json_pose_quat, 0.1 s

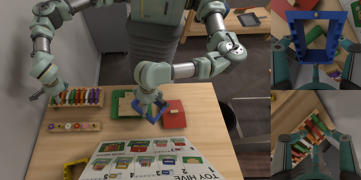R 593 -404 101, 1 -33 -94, -81 -56 19, 54, tips 0 -35 147, 30 18 147, -30 18 147. L 543 49 121, 0 0 -100, 100 7 0, 110, tips 0 67 147, 57 -32 147, -49 -28 147. Base. Camera 779 73 705, -44 -14 -89, -24 97 -3
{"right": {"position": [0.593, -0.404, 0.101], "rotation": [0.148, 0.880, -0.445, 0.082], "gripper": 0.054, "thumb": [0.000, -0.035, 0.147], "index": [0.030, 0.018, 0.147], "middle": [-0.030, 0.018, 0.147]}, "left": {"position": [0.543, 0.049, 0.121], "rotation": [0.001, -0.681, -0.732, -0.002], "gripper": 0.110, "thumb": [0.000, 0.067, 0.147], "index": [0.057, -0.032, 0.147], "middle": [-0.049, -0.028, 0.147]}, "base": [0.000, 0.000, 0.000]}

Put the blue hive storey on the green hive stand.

{"right": {"position": [0.596, -0.407, 0.099], "rotation": [0.152, 0.905, -0.381, 0.113], "index": [0.030, 0.017, 0.147], "middle": [-0.030, 0.017, 0.147]}, "left": {"position": [0.545, 0.019, 0.115], "rotation": [-0.002, -0.596, -0.803, -0.004], "gripper": 0.095, "thumb": [0.001, 0.049, 0.148], "index": [0.039, -0.012, 0.147], "middle": [-0.039, -0.020, 0.147]}}
